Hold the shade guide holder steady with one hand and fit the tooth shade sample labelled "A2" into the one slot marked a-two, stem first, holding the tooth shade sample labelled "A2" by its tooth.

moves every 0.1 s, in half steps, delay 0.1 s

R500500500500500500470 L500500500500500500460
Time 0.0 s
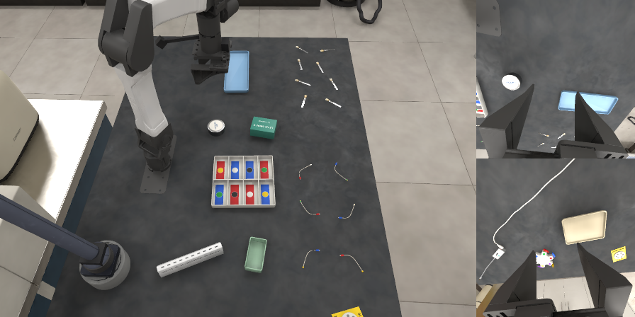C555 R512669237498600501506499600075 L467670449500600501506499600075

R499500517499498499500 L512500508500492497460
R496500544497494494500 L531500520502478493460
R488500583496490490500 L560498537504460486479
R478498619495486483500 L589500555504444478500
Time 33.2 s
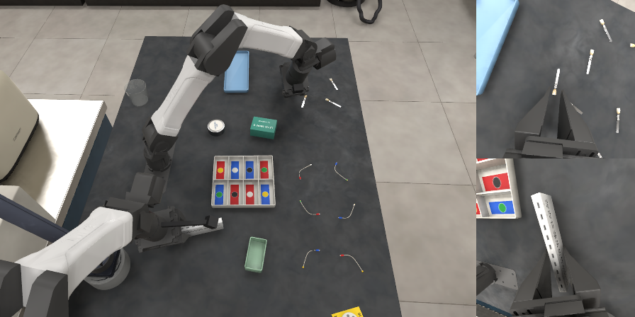C555 R466698333508598521512520403027 L533692471493589545599500515020

L494530500
L496534498
L496536498499502501500
L496536501
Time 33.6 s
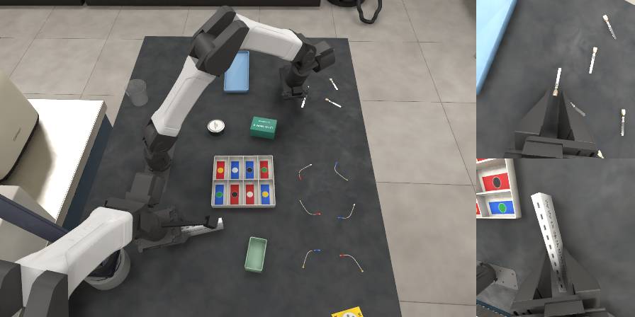C555 R466698333508598521512520403027 L533695471493589545599501515020

L496534498
L496530498
L496524498
L496524498
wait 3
L496526496497500503496
L493530493
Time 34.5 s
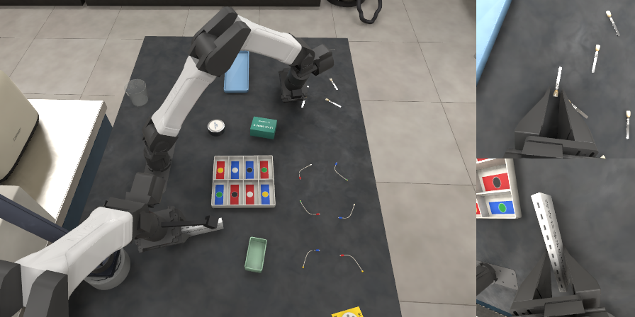C555 R466698333508598521512520403027 L533697471494589545599500514020

L492530494
L489532491496500504496
L491534490
L491534490493500504497
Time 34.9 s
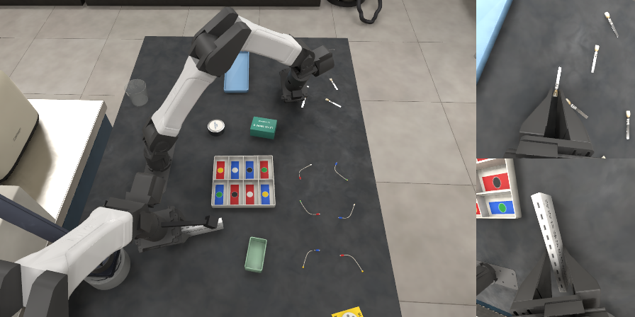C555 R466698333508598521512520403027 L533697471494588547599500514013

hold
L491532490491500502497
hold
hold
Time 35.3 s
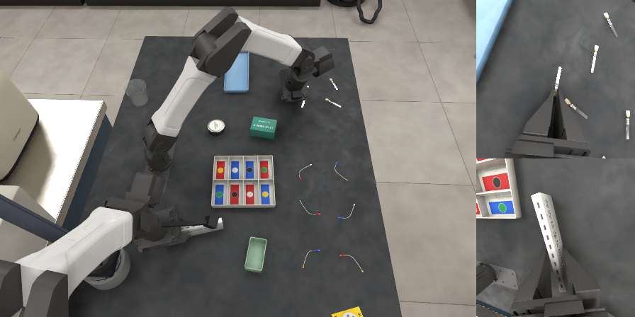C555 R466698333508598521512520403027 L533697472494588547599500514007

hold
L494502490493500501500
L492470488496500498500
L472432469
L459396442498498491500
L472396402489498475500
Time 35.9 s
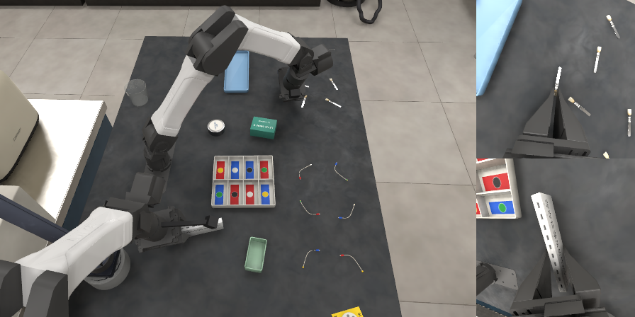C555 R466698333508598521512520403027 L530692469492588547599502514007

L499420364478498458500
L516452338467498451500
L517472324459496451500
L510478322452496455500
